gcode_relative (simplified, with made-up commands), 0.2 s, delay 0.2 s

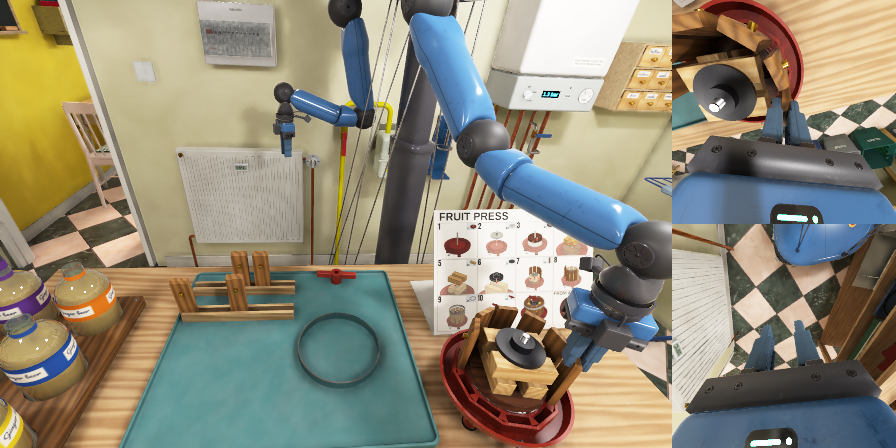R 284 -267 184, 0 0 -100, 0 100 0, 30. L 109 803 171, 0 0 -100, -66 75 0, 11. Base. Camera 625 925 617, -37 -76 -53, -91 41 5

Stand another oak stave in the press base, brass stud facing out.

T2 G91 G1 X-0.7 Y0.1 Z-1.1 A0.0 B0.0 C0.0 S20.7
